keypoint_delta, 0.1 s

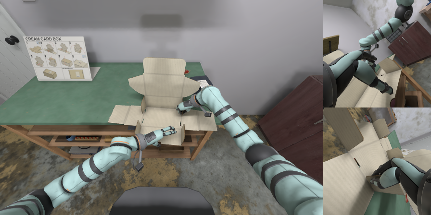R 115 534 416, 0 96 26, -100 0 1, 0, tips 14 32 103, 18 42 104, 3 41 104. L 21 495 238, 53 80 28, -68 60 -42, 81, tips 13 10 103, 18 -89 104, 4 -90 106. Base. Head 1 44. Camera 1390, 0 76 65, 100 0 0

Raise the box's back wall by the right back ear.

R501502501499501498499501499t507519492i499494498m501490495 L494519484538484514520468494t500500500i501499500m500500500 B500500500
